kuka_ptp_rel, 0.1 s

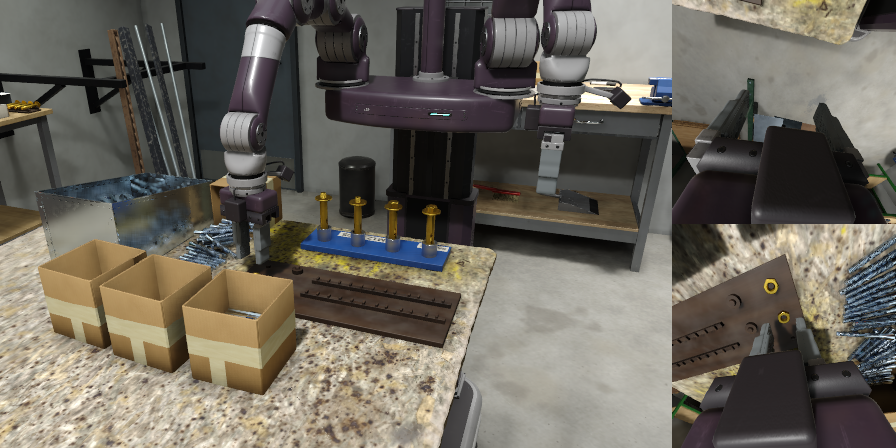R joints -1 58 17 70 0 34 11, 544 -177 65, 1 0 -100, -17 -99 0, 34. L joints 20 15 26 107 0 32 -109, 388 305 215, 0 0 -100, -100 0 0, 94. Torso joints 906. Base. Camera 1328 311 509, -85 -35 -39, -37 93 -2

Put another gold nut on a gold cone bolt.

R: PTP_REL {A1 -0.01, A2 1.45, A3 0.08, A4 -0.95, A5 -0.01, A6 -0.59, A7 0.01}
